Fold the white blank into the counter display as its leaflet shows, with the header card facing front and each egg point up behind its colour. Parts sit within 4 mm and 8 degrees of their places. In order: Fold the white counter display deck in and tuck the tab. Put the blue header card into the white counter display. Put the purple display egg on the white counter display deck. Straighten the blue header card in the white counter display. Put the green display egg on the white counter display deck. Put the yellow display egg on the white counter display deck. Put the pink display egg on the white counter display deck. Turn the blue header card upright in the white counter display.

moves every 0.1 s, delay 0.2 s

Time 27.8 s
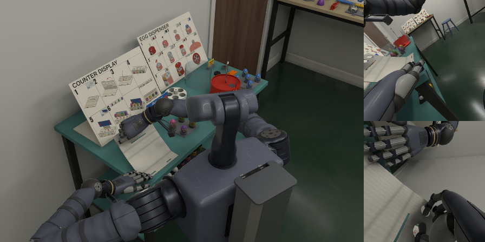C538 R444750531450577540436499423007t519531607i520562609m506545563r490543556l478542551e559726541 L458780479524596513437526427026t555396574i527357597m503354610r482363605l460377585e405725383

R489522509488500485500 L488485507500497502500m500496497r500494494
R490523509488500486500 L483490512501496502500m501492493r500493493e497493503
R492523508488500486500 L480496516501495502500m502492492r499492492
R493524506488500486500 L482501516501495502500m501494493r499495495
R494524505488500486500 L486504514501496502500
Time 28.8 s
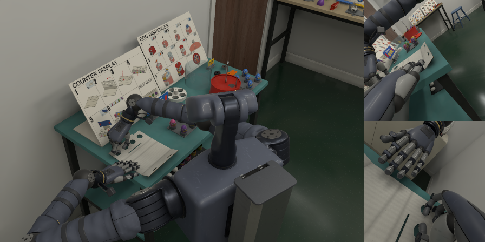C538 R439774535497600500436498423007t518531607i519561609m506545563r490543556l478542551e526722527 L446778489517597517444524421030t555396574i527357597m504347602r482355598l460377585e404725387

Rt501507496i502492495r500501499
Rt500505497i501493496
hold
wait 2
L498503500500502500500
L493509499500505500500
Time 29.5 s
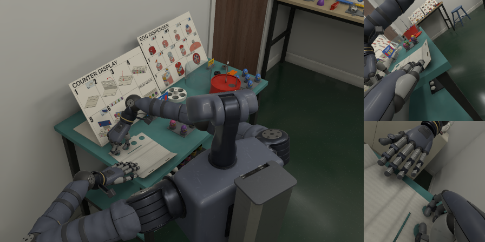C538 R439775535498600500435499424007t518531607i518561608m506545563r490543555l478542551e525721527 L446779489517597517444524421030t555396574i527357597m504347602r482355598l460377585e404725387

L492517498500505500500
L494525498
Rt501507497i502491496 L497525497r500500499
Rt500505497i501493496 L498520497i499501502r500503503
Rt500507497i501492496 L499515498496500502500i499504506m499506508
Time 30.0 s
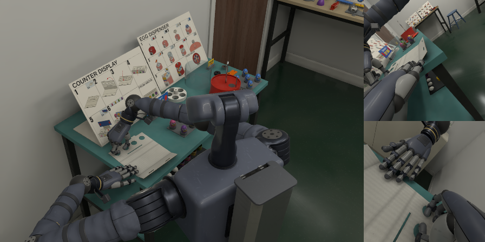C538 R439775536498600501435499424007t518531607i518561608m506545563r490543555l478542551e525721527 L443785488519596519440527425034t555396574i528354593m505342596r483351593l460377585e405728387

Rt500508496i502490494 Li499506508m499508510r499507509
Rt500510495i502489493 Li499505507m499509512r499508510
Rt501511495i503488493 Li499506508m499510513r499509511
Rt501513494i503486492 Li499507509m499511513r499509511
R500498500502501503500t501513493 L499513497i499508510m499509511r499510512l500502502
R501494499506504507500i502486491 L499515496i499508510m499510512r499511513
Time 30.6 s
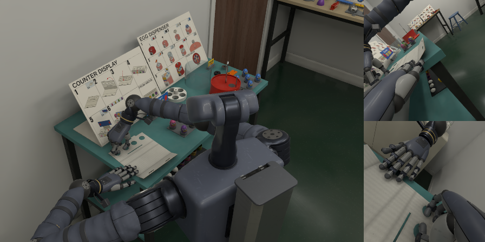C538 R439775536498600501435499424007t519531607i518561608m506545563r490543555l478542551e525721526 L443787489520595523440530426035t555396574i527352591m505341594r483350591l460376584e406729386

R502491499510504511500 L499516496i499509510m499513515r499511513
R502489498512502514500 L498517496i499510511m499514516r499510512l500502502
R502488497513501514500e534503517 L498518496i499510511m499515517r499511512
R503488497513500514500e532500515 L498519495i499511512m499514515r500513514
R503488496512500514500e529500512 Lm499515516r500514514
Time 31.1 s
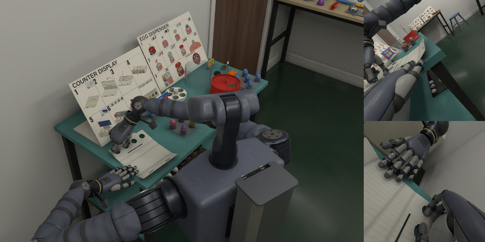C538 R439771535483598515432499427007t517531607i518561608m506545563r490543555l478542551e538724534 L443787489520595524440532426034t555396574i527353592m504342596r482351593l460377585e406730386

R504488496512500514500 L497519495i499512512m499515516
R505488495512500514500 Li499512513m499516517r500514515
R506489494512500514500 L497520494m499517517r499513514
R506490494512500514500 Lm499517518r499514514
R506491494513500514500 Li498513513m499518518r499515516
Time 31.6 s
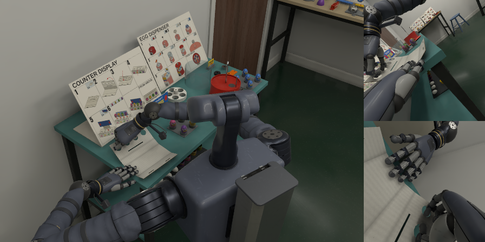C538 R441764534459583537432500427007t517531607i518561608m506545563r490543555l478542551e554725540 L444787489521594526441533427033t555396574i527354593m505343597r482352594l460378586e406730386

R507492493513500514500 Li498513514m499519518r500516516
R507493492512500513500 Li499514514m499520519r500517516l500501501
Li499514514m499520519r500515515l500499500
R496503504496500496500 Li499515515r500516515l500499499
R490508509489500489500 Lm499520519r500517515l500499499
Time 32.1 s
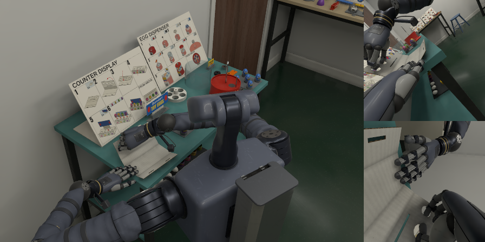C538 R445757530439557556432500426007t517531607i518561608m506545563r490543555l478542551e566733540 L444786489521594526441534427032t555396574i527355595m504344599r482354596l460379586e406730385

R489510510486501486500 Li499515515r500517516l500499498
R490510509486501486500 Lm499521519r500517516l500498498
R491511509486500486500 Li498515515m499522520
R493509507489500489500 Li498516515r500517515l500498498
Li499515514m499522520l499498498
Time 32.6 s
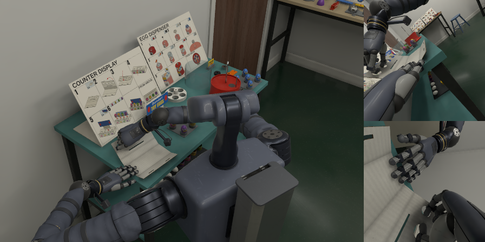C538 R442761532452576544432499427007t517531607i518561608m506545563r490543555l478542551e558724542 L444786489521594527441534427031t555396574i527356596m504345600r482355597l460378587e406730385

Li499514513m499523520
L496522493i499514513
Li498515513
hold
Rt500507496i501492496 L496522493r501516514
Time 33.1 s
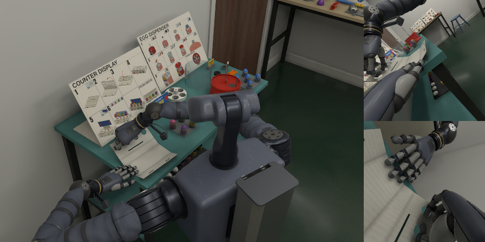C538 R441763533459584537432499427007t517531607i518561608m506545563r490543555l478542551e553723541 L444786489521594527441534427030t555396574i527357597m504346601r482356598l460377585e406730385

R498503502t500499500i500499500 Lm500523519
Rt500498500i500501500 L496522493i499514513
Rt500497500i500503500 Lr501515513
Rt500496500i500505500 L496522493
Rt500496500i499506500m500499505r500498504l501498504 Li498513512
Rm500498507l500499503
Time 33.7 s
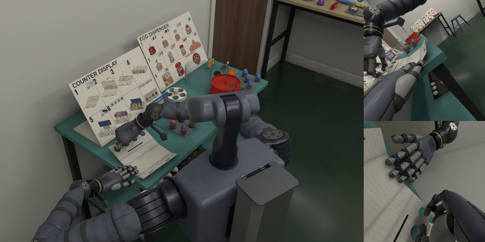C538 R441764534459584537432499427011t517528607i518564608m506545563r490543555l478542551e554723541 L444785490521594527441534427029t555396574i527358598m504347602r482356599l460377585e406730385

Rm500498508r500498507l501498506 Lr501514513
Rm500500506r500500504 Li498512511
R498501501m500501504r500500502l500500502 L496522493r501513512
R499499500m500501503r500500502l500500502
R500496499r500500502
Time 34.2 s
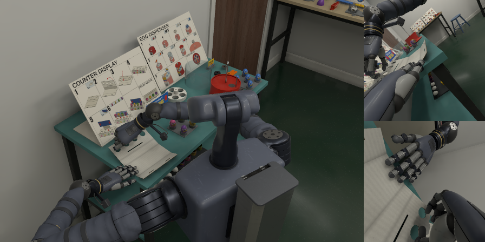C538 R441763533459584537432499427015t517525607i517568608m506543572r490541563l479540557e554723541 L444785490521594527441534427029t555396574i527358598m504347602r482356599l460377585e406730385

R503491497l501499503 Li498511511r501513512
R506485494r500500502 Lr501512511
R506486494 Li498511510m499522519
R502493498r500499501
R499500501
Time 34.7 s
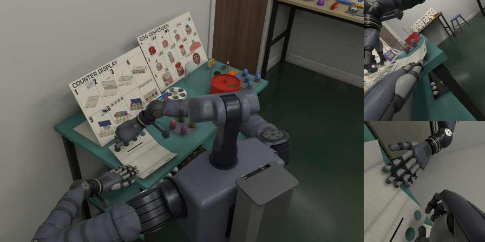C538 R444758531459583537432499427015t517525607i517568608m506543574r490541565l479539560e555721542 L444785490521594527441534427029t555396574i527357598m504347602r482356598l460377585e406730385

Li499511510r501512511
hold
L496521493
hold
R496503502 Lr501512511
R496504502
Lm499523520r501511511
Li498511511m499524520
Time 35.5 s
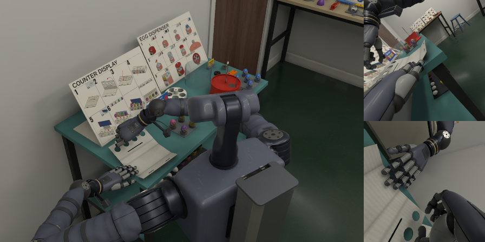C538 R444757531459584537432499427015t517525607i517568608m506543574r490540566l479539560e556720543 L444786489521594526441534427030t555396574i527357597m504346601r482356598l460377585e406730385

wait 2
Rt500500501i500501502m500500501 Li498511511
Rt501494509i500510511m499501513
Rt502480517i502524517m499517537
Rt501469515i502532513m499541547 Lm500525520
Rt498470507i506522505m501555535
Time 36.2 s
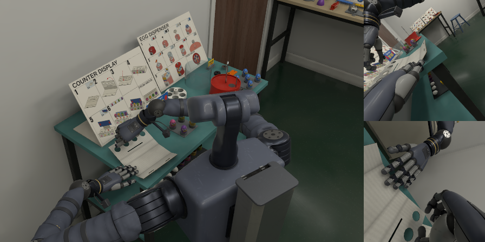C538 R444757531459584537432499427022t518522613i517575616m506543582r490540566l479539560e556720542 L444786489521594526441534427030t555396574i527357597m504346601r482355598l460377585e406730385

Rt497483500i504510499 Lr501511510
Rt497492498i504504499m501525501 Li499510510
Rm501512499
Rm500507500
hold
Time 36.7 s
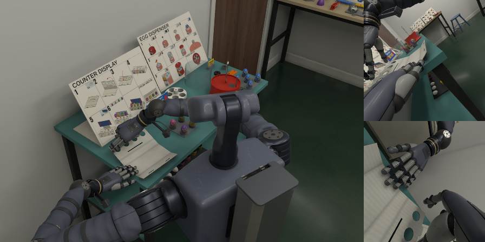C538 R444757531459584537432499427096t516489624i522601626m506600625r490540566l479539560e556720542 L444786489521594526441534427030t555396574i527357597m504346601r482356598l460377585e406730385

Rt499516501i499509496m498507499r501494498l502496500 Lm499526521
Rt498527503i499509496 Li498510510
Rt499537502i499509496r500495499l502497500
Rt500531500i500507497m499502500r500498500l501499501
Rt501522498
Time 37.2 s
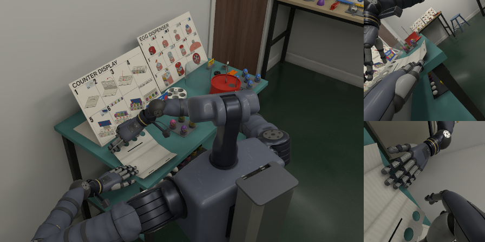C538 R444757531459584537432499427094t514502625i523611622m505611624r491536565l480536560e556720542 L444786489521594526441533427030t555396574i527357597m504346601r482355598l460377585e406730386

Lr500510510
Rt501504499
hold
hold
Lm500527521
Lm500527522r501510510
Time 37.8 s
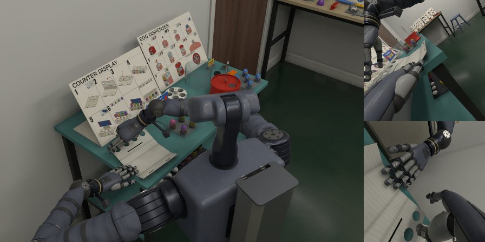C538 R444757531459584537432499427065t515534624i522616620m504613624r491534565l480534560e556720542 L444786489521594526441533427030t555396574i527357597m504346601r482355598l460377585e406730386

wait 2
R497500501497505497500
R496499501495511494500
R496498501495514493500 Li499510509
R496498502494515492500 Lm499528522
R496497502494515492500
R496497501494516492500 Li498510510
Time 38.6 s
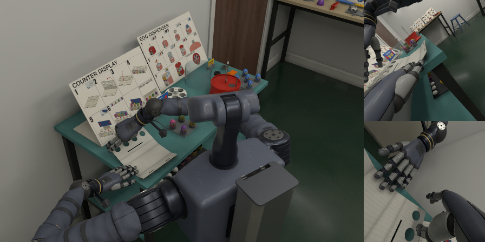C538 R444756531470588537423500437065t515534624i522616620m504613624r491534565l480534560e553718542 L444786489521594526441533427030t555396574i527357597m504346601r482355597l460377585e406730385

R495497500494516492500e485487497 Li498511510
R495497501494516492500 Lm499529523
R496498502494515492500
R496498501494515492500 Li499510510
R495498501494516492500
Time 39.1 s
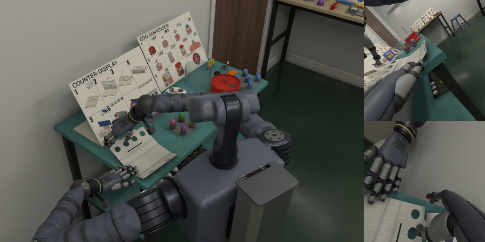C538 R444754530494595532408507462065t515534624i522616620m504613624r491534565l480534560e545712540 L444786489521594526441534427030t555396574i527357597m504346601r482355598l460377585e406730385

R495498501494516492500 Lm500529522
R496498501494515492500 Li498511511
R496498502494515492500
R495499502494515492500
R495499501494516492500 Li499510510
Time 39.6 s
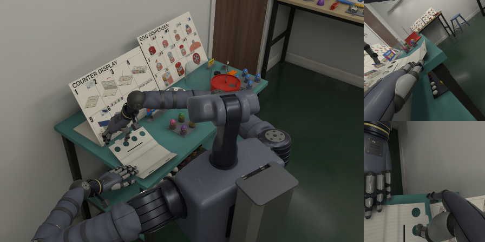C538 R443752530518597517402519491065t515534624i522616620m504613624r491534565l480534560e535707536 L444786489521594526441534427029t555396574i527357597m504346602r482356598l460377585e406730385

R495499501494516492500
R494500502494515492500 Lr501509509
R494502502494514493500e485492490 Lm499528522
R495503502495513493500e486490490
R496503504495512493500e487490490
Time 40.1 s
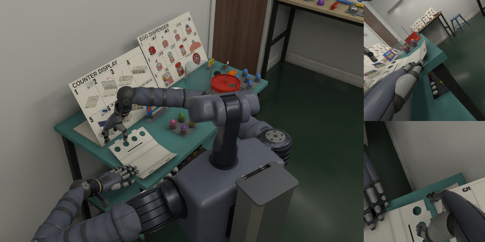C538 R442751529533594501407533514065t515534624i522616620m504613624r491534565l480534560e528705532 L444785489521594526441534427029t555396574i527357597m504347602r482356598l460377585e406730385

R497503503496511494500e489491492 Li498510509
R498504503498507496500 Lm499528522
Li498509509
Li498510510
hold
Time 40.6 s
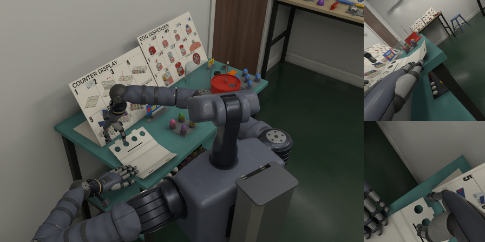C538 R442751529542590486415544530065t515534624i522616620m504613624r491534565l480534560e522701527 L444786489521594526441534427030t555396574i527357597m504346601r482355598l460377585e406730385

R498503501t500502499i500502499 Li498509510r501509509
R498513501
R499522501499500500500i500502499
R502523498t500501500 Li499509509r501509508
R505517495 Li499508508
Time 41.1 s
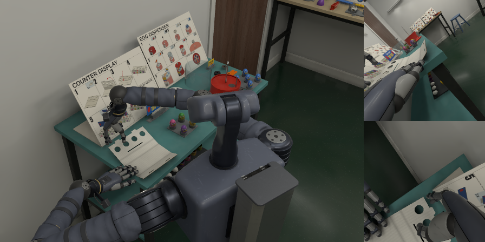C538 R442756529542590485415544530064t515536623i523617619m504613624r491534565l480534560e522703527 L444786489521594526441534427030t555396574i527356597m504346601r482355598l460377585e406730385

R505502495
R507490493500500500500 Lr501509509
R513481488501500504500i501498501 Lm499528522r500510510
R519477482502500507500
R525480478502500509500t500499500 Lr500509510
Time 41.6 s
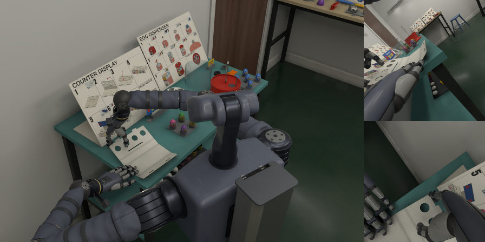C538 R445756526540591486415542531066t515536623i521622616m504613624r491534565l480534560e525704530 L444786489521594526441534427030t555396574i527356597m505346601r483355597l460377585e406730385

R529486475500500510500e537496520
R530494475498501510500e539500518
R530501475496501510500i501499501 Li498508508r501509509
R528507477496501510500
R525510480497501511500
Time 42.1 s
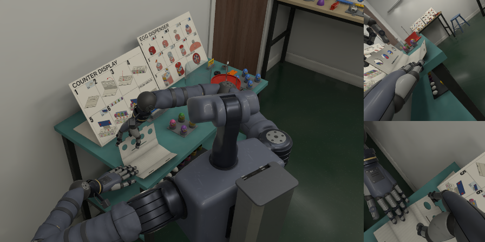C538 R459747514519597487408522533066t515536623i522620617m504613624r491534565l480534560e545701541 L444786489521594526441534427030t555396574i527356597m504346601r482355598l460377585e406730385

R522514482497500512500 Li499509508r501508508
R520519483498500511500 Lr501509508
R518522485502500509500
R514524486505500507500 Li499509509
R511525488506500506500i500499501 Li499508508r501509509
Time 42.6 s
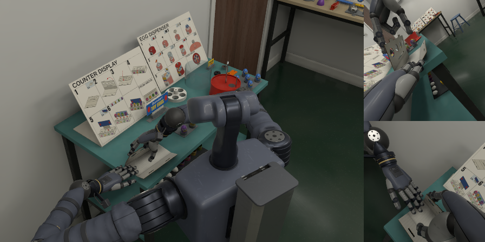C538 R472753503497599484406502534066t515535623i522621617m504613624r491534565l480534560e563711546 L444786489521594526441534427030t555396574i527357597m504346601r482355597l460377585e406730385

R509524490507499506500 Lr501508509
R505520495509497503500 Li499509509m500528522
R501517498510495501500
R496515501510498504500 Lr500509509
R493515503510502507500
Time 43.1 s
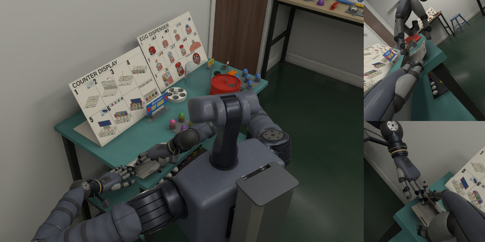C538 R477764498486599498406487530067t515535623i522622616m504613624r491534565l480534560e569721545 L444786489521594526441533427030t555396574i527357597m504346601r483355598l460377585e406730385

R492512505508504506500e496513495 Lr499509508
R493509506505502504500e498506497
R494506511501496500500m500504499
R496504514498490497500 Li499509510
R496501515497489495500m498506498 L496522494i499510511r500509509
